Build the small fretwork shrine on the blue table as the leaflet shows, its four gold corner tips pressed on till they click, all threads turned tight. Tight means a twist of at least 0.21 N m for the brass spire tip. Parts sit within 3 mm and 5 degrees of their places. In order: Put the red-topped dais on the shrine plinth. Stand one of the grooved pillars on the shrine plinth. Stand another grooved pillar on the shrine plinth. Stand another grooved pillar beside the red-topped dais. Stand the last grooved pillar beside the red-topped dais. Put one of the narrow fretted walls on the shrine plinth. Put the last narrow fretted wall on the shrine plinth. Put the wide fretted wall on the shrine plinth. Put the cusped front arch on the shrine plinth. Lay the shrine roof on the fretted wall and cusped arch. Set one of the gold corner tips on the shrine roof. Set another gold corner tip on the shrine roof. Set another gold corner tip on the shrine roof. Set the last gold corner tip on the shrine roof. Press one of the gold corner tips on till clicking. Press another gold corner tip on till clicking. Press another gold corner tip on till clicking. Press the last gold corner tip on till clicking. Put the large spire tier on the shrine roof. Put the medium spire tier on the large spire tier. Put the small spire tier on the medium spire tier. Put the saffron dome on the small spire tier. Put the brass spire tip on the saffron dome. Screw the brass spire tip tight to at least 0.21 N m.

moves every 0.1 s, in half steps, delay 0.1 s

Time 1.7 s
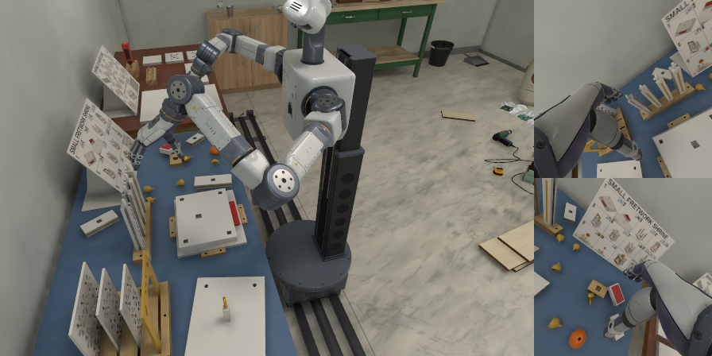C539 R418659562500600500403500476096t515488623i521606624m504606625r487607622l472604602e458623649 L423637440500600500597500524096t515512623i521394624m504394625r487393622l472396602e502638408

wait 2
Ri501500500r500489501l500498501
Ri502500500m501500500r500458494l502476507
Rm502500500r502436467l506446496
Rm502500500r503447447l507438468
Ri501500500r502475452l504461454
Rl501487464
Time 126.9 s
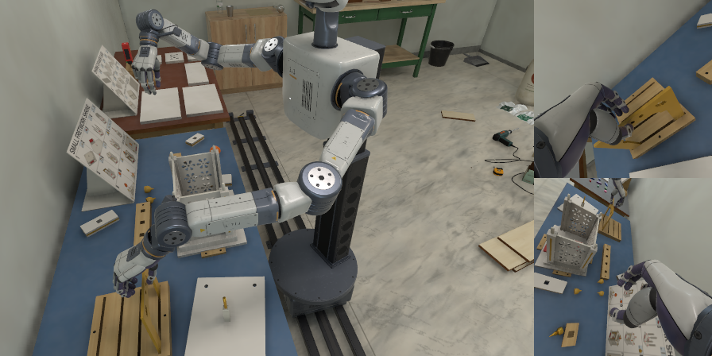C539 R397628537500600500486500401042t515518624i524575626m506575625r490540566l478540559e442627610 L422676368497600500599503514019t515469624i521436625m504433625r487437622l473434609e526627394

L501518498t500499501i500503501m500505500r500505500l500504500
Lt500497500i500504500m500504500l500504500
Lt500496500i500504500
Lt500496499i500502499m500501499r500504500l500505500
Lt500496500i500505500m500505500r500505500
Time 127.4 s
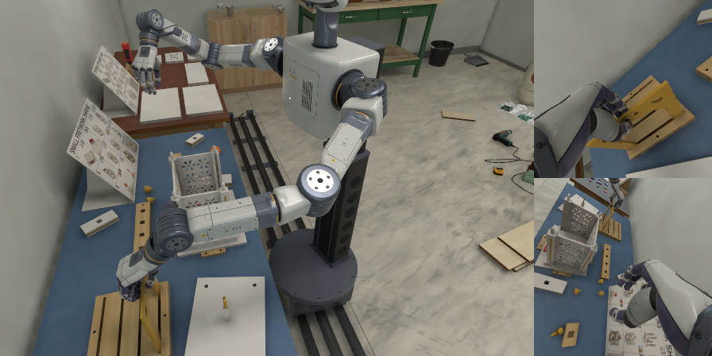C539 R397628537500600500486500401042t515518624i524575626m506575625r490540566l478540559e442627610 L422679368497600500599503514007t516465624i521442625m504443625r487443622l473440609e526629395

Lt499496500r500506500l500504500
L500500500l500504500
Lt500499499i500502499m500500499r500504500l500505500
Lt501494498i500503499m500500499
Lt501489496i499505498m500501499r500502499
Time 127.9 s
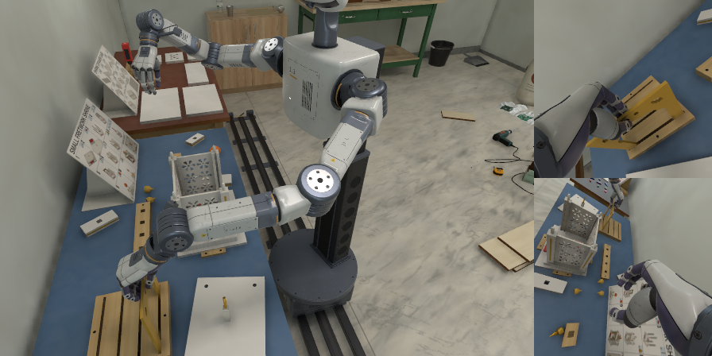C539 R397628537500600500486500401042t515518624i524575626m506575625r490540566l478540559e442627610 L422679368497600500599503514004t515464625i521445626m504446625r487449622l472447609e526629395

Lt501487496i499506498m500503499r501502499
hold
Lr501503499
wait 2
L500488500t500490497
L500474500
L498454499i500505498m500502499e503474492
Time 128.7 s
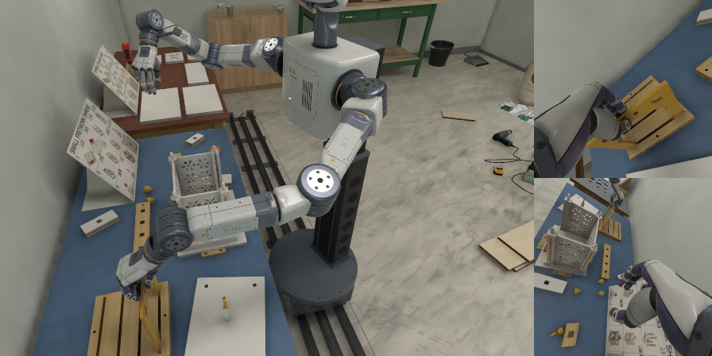C539 R397628537500600500486500401042t515518624i524575626m506575625r490540566l478540559e442627610 L422678368497600500599503514002t515463624i521445626m504446625r488449622l472449609e526629395

L498438499t500491497e502466491
L500416500e502460491
L502400501e502454491
L500390503r500501499e502450494
L502388507500500500500e501448496
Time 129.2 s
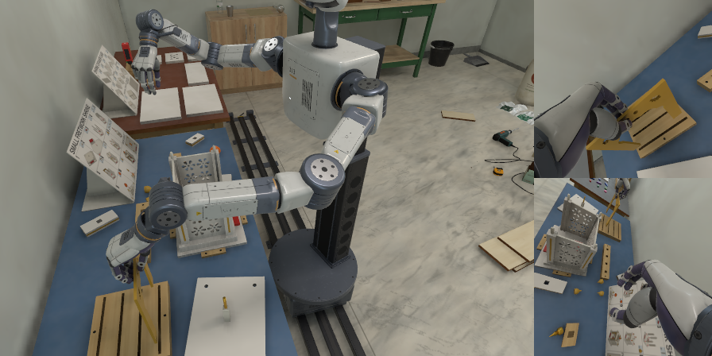C539 R397628537500600500486500401042t515518624i524575626m506575625r490540566l478540559e442627610 L422659368497600500599503514002t516462624i521445626m504447625r488450622l472449609e526621393

L505388514e502450497
L507390520499500502500e504450495
L513396530e506456495
L515398539e508458496
L520406553e514462495
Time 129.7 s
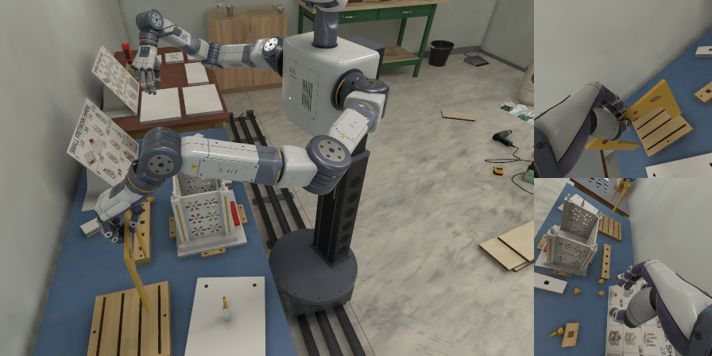C539 R397628537500600500486500401042t515518624i524575626m506575625r490540566l478540559e442627611 L424631373496600499599504514002t516462624i521445626m504447625r487449622l472449609e527608391

L523412565e519464495
L527426576502500501500e519468492
L531438584
L535452592
L536464598
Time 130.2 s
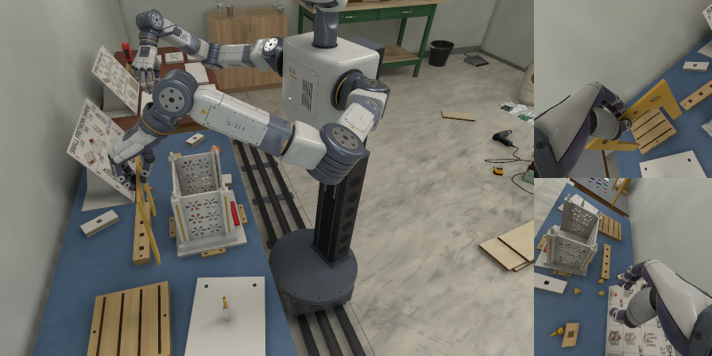C539 R397628537500600500486500401042t515518624i524575626m506575625r490540566l478540559e442627610 L431612391495600499599505514002t516462624i521445626m504447625r487449622l472449609e531600389

L536478601
L537486604
L538494605500502500500e506488499
L537498606
L538502605
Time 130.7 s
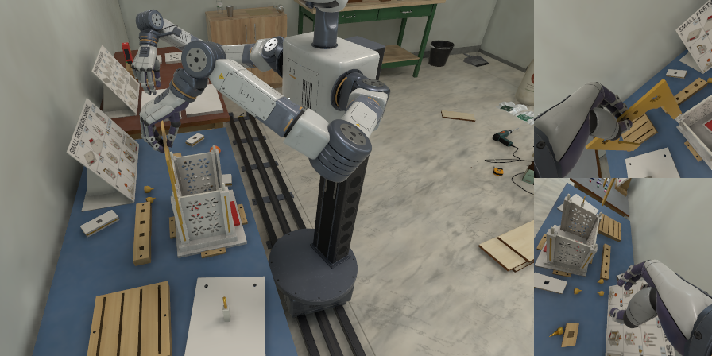C539 R397628537500600500486500401042t515518624i524575626m506575625r490540566l478540559e442627610 L440608417494600499599506514002t516462624i521445626m504447625r487449622l472449609e534598388

L538504605
L538504605
L537504606
L537502604500500500500e470478520
L538504605e466472524
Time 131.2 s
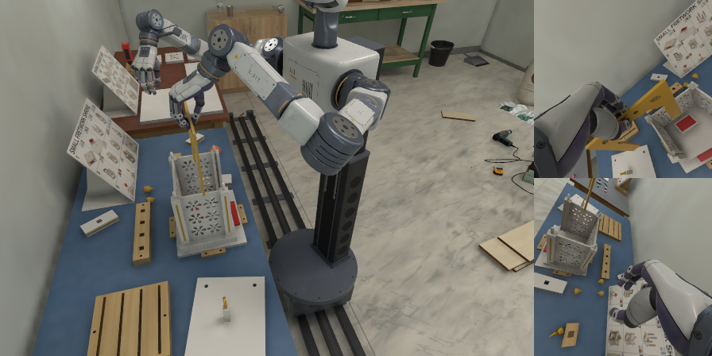C539 R397628537500600500486500401042t515518624i524575626m506575625r490540566l478540559e442627610 L450609444494600499599506514002t516462624i521445626m504447625r487449622l472449609e530595391

L538506605
L535510600
L525522572
L514534541
L506528515502500501500
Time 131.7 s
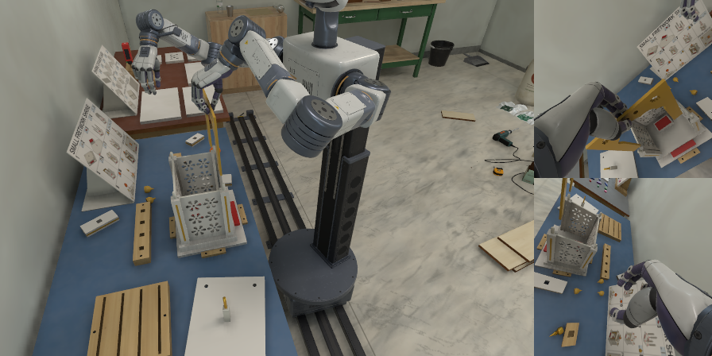C539 R397628537500600500486500401042t515518624i524575626m506575625r490540566l478540559e442627610 L458612466494600498599506514002t516462624i521445626m504447625r487449622l472449609e521589398

Lr500501500
hold
hold
hold
hold
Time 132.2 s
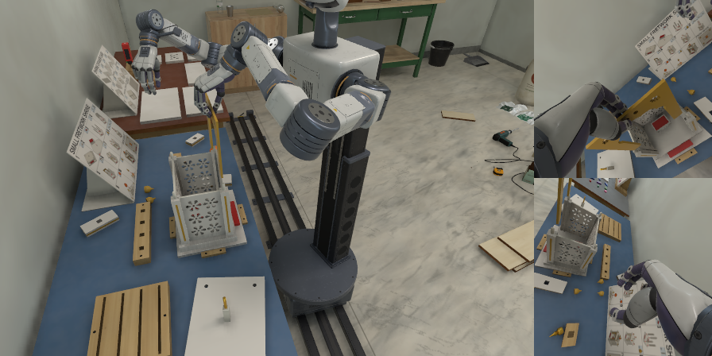C539 R397628537500600500486500401042t515518624i524575626m506575625r490540566l478540559e442627610 L458614468493600499599507514002t516462624i521445626m504447625r487449622l472449609e520591398

L503504500500506500500
L508510499500510500500
L507508500500508500500
L503506500
L500514500
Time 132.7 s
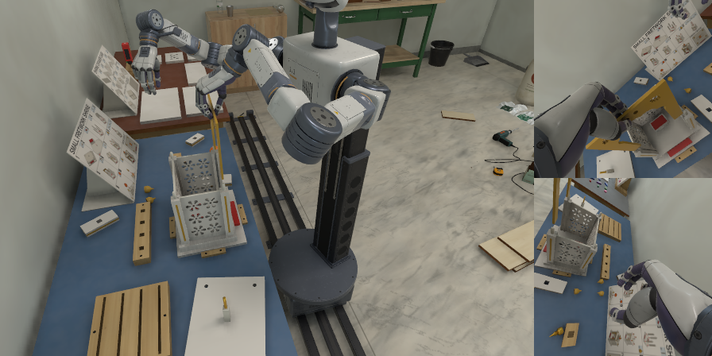C539 R397628537500600500486500401042t515518624i524575626m506575625r490540566l478540559e442627610 L459616468493600500599507509002t516462624i521445626m504447625r487449622l472449609e521593397

L500526500
L500534500
L500534500
L500522500
L500508500
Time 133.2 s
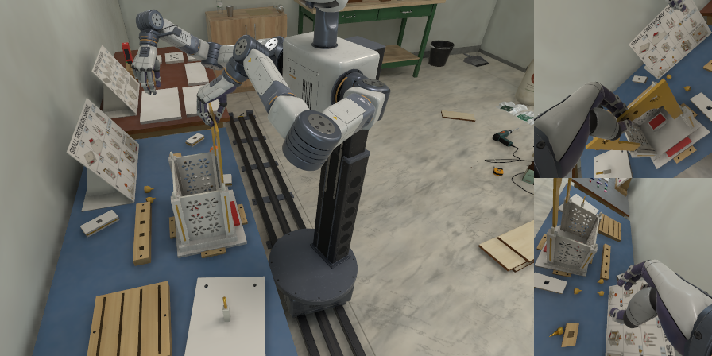C539 R397628537500600500486500401042t515518624i524575626m506575625r490540566l478540559e442627610 L459623468493600500599507509002t516462624i521445626m504447625r487449622l472449609e521596396

hold
hold
hold
L497502500500502497500
L496502499501502496500
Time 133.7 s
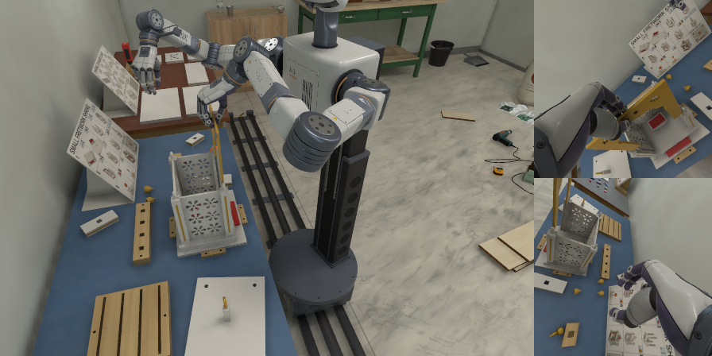C539 R397628537500600500486500401042t515518624i524575626m506575625r490540566l478540559e442627610 L459623468493600500599507509002t516462624i521445626m504447625r487449622l472449609e521597396

L496502499
L497502500
L500506500
L502510501
L500514500
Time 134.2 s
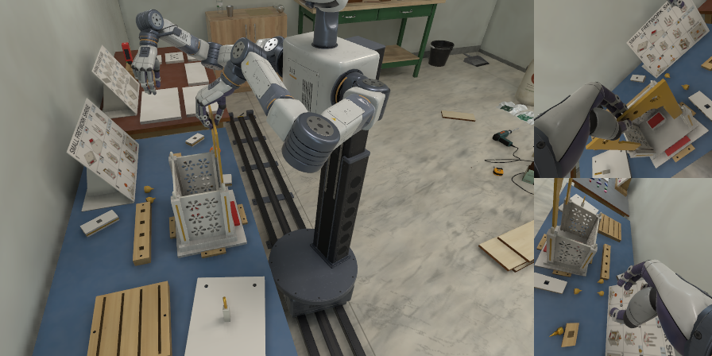C539 R397628537500600500486500401042t515518624i524575626m506575625r490540566l478540559e442627610 L458624468495600500600505508002t516462624i521445626m504447625r487449622l472449609e521598396

L500514500
L500510500
hold
hold
hold
L500516500
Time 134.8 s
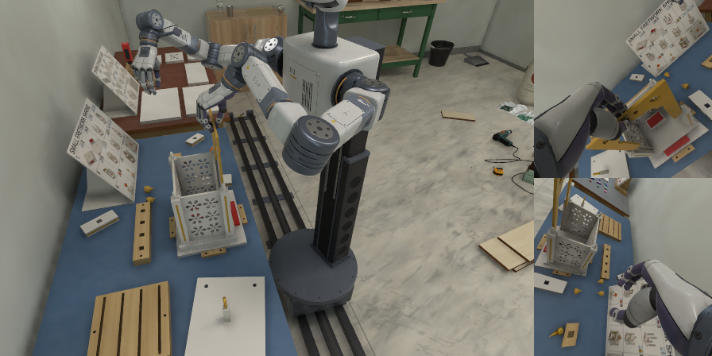C539 R397628537500600500486500401042t515518624i524575626m506575625r490540566l478540559e442627610 L458627468495600500600505508002t516462624i521445626m504447625r487449622l472449609e521599396

L500534500498500499500
L501558498e502524497
L501572498
L500580500
L500580500
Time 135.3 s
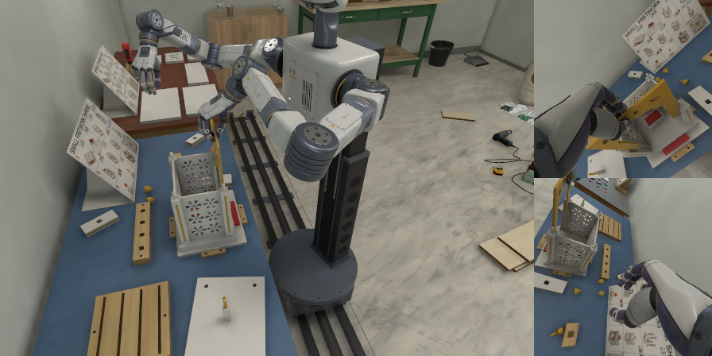C539 R397628537500600500486500401042t515518624i524575626m506575625r490540566l478540559e442627610 L459637467496600499600504508002t516462624i521445626m504447625r487449622l472449609e521604395

L500580500
L500580500
L500580500e508542496
L501580498
L501578498
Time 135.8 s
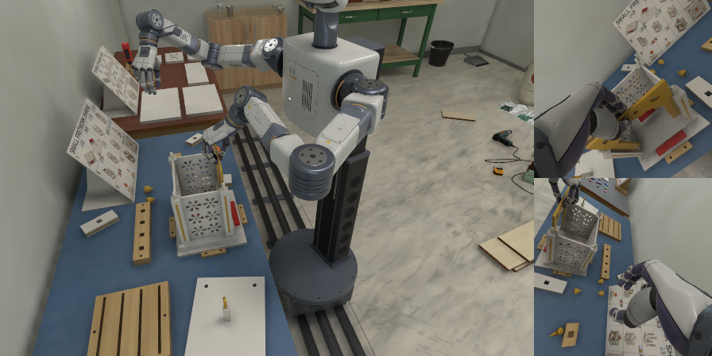C539 R397628537500600500486500401042t515518624i524575626m506575625r490540566l478540559e442627610 L458657468496600499600504508002t516462624i521445626m504447625r487449622l472449609e522616394

L500570500
L500550500
L500526500
hold
hold
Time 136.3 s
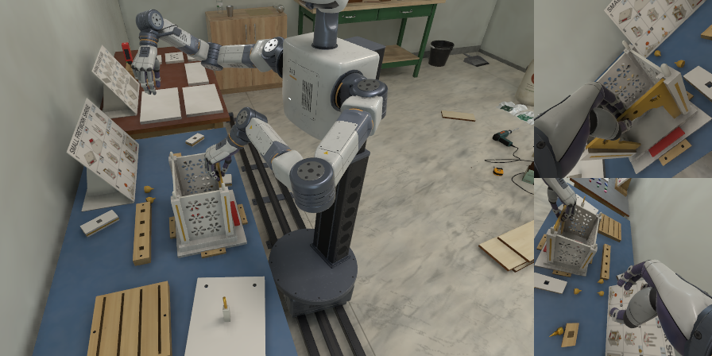C539 R397628537500600500486500401042t515518624i524575626m506575625r490540566l478540559e442627610 L458672467495600499600505508002t516462624i521445625m504447625r487449622l472449609e524625395

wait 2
Lt499496499i500502500m500501500
Lt500501500i500501500m500501500r500501500
Lt500502500i500498500m500498500r500498500l500498500
Lt500504500i500496500m500495500r500496500l500495500
Lt500509500i500490500m500491500r500486500l500485500
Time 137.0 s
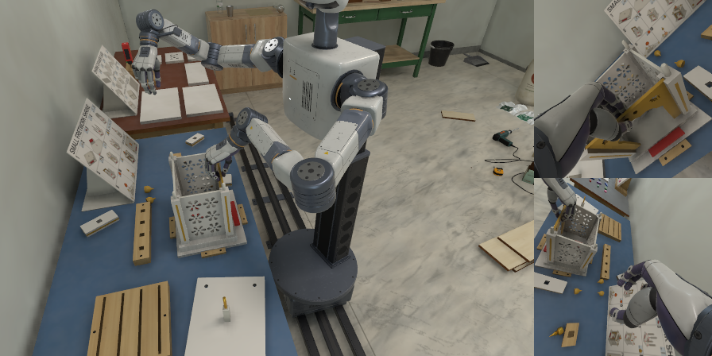C539 R397628537500600500486500401042t515518624i524575626m506575625r490540566l478540559e442627610 L459672467495600499600505508005t516464624i521444626m504446625r487449622l472448609e524625395

Lt500508500i500491499m500490500r500488500
Lt500505500r501492499l500491500
Li500498500r500495500l500496500
Lr500497500l500498500
hold
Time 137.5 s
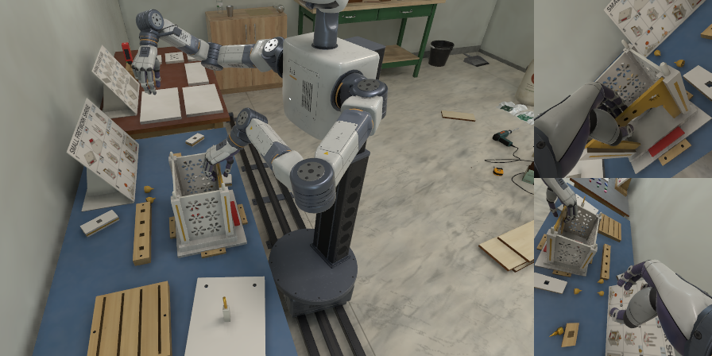C539 R397628537500600500486500401042t515518624i524575626m506575625r490540566l478540559e442627610 L459672467496600499600505508022t515472624i521434625m504435625r488435622l472434609e524625395

hold
hold
L500492500
L500480500
L500458500500496500500
L500434497503492500500e492456497
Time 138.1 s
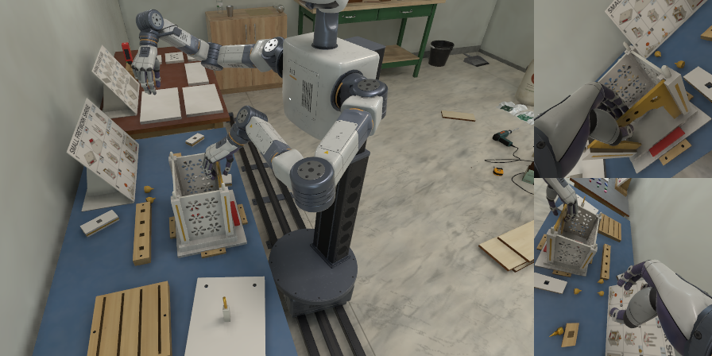C539 R397628537500600500486500401042t515518624i524575626m506575625r490540566l478540559e442627610 L459670467496600499600505508022t515472624i521434626m504435625r487434622l472432609e524624395

L497414488510486500500t500507500i500493500m500492500r500493500l500492500
L495406471516478502500
L490418450519470502500
L486444429520466503500
L481476410521466506500
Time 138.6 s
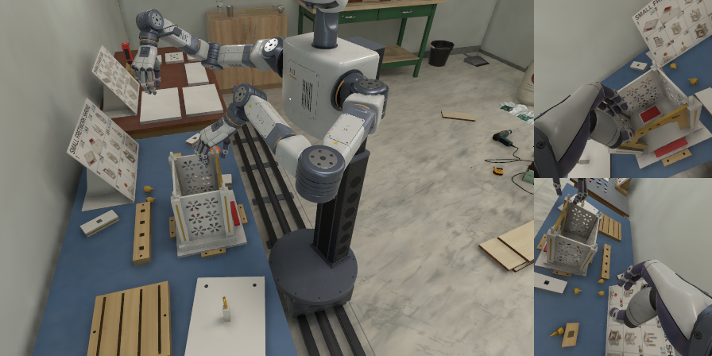C539 R397628537500600500486500401042t515518624i524575626m506575625r490540566l478540559e442627610 L457649461493599509596504526036t515478624i521428626m504427625r487427622l472425609e526615392

L478504397520466507500
L475520391520466507500e575522471
L475528388517468508500e571518476
L477532389516468509500
L477534389516468509500
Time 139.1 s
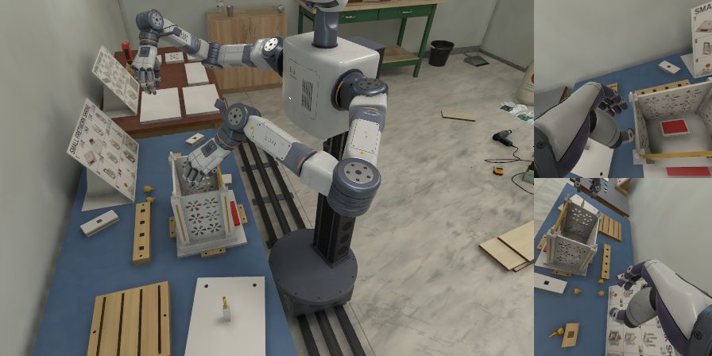C539 R397628537500600500486500401042t515518624i524575626m506575625r490540566l478540559e442627611 L451652435483596522585503553036t515479624i521427626m504427625r487427622l472425609e543618385

L482536388516468512500
L492536388515466514500
L508540390516464515500
L520540395515464517500e569516495
L535542401512466517500e575510497
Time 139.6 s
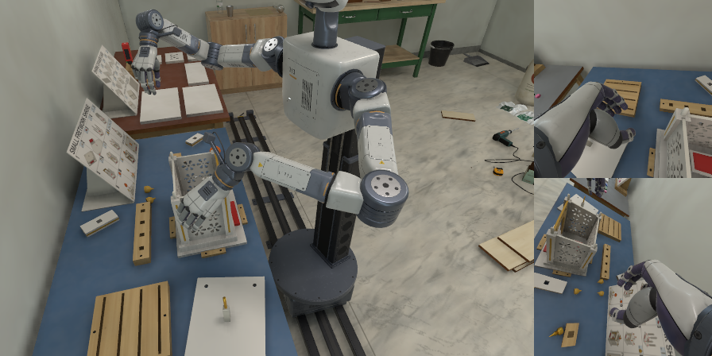C539 R397628537500600500486500401042t515518624i524575626m506575625r490540566l478540559e442627611 L449661407465589528565501576037t515479624i521427626m504427625r487427622l472425609e558625383

L549542406512466517500e583510500
L563544415511466519500e588508504
L572544422511466519500e588498507
L580546428508466519500
L585550432508466519500
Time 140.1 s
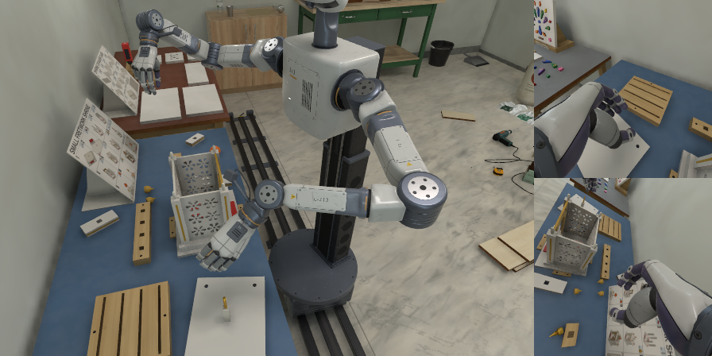C539 R397628537500600500486500401042t515518624i524575626m506575625r490540566l478540559e442627610 L462671385444579523540501592037t515479624i521427626m504427625r487427622l472425609e579627383

L582562439507466518500
L571574446505466519500
L557590455505468519500
L543604470505468519500
L527598481502472517500
